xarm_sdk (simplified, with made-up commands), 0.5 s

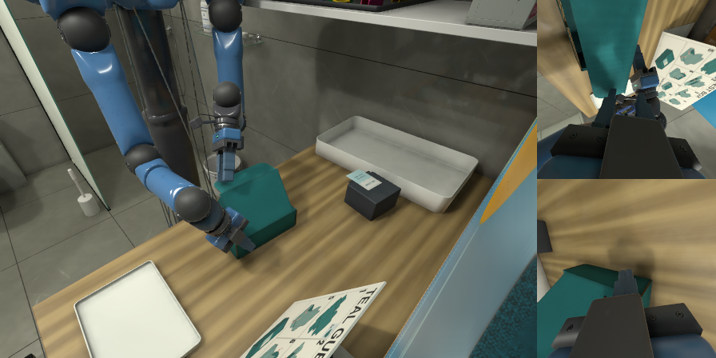R 604 -98 65, 16 49 -86, 16 -87 -47, 0. L 483 -78 214, 51 -44 -74, 81 -5 58, 36. Base. Camera 1010 -358 668, -61 50 -62, 63 77 0
right.set_servo_cartesian([604.2, -98.3, 64.7, -151.2, -12.7, 3.7])
right.set_gripper_position(0)
left.set_servo_cartesian([482.7, -77.7, 213.9, 141.9, 19.5, 72.0])
left.set_gripper_position(327)
base.move(0.0, 0.0, 0.0)

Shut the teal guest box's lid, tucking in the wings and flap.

right.set_servo_cartesian([600.6, -98.8, 66.0, -151.4, -13.1, 3.4])
right.set_gripper_position(45)
left.set_servo_cartesian([452.2, -76.2, 158.8, 141.8, 19.5, 71.9])
base.move(0.1, 0.0, 0.0)
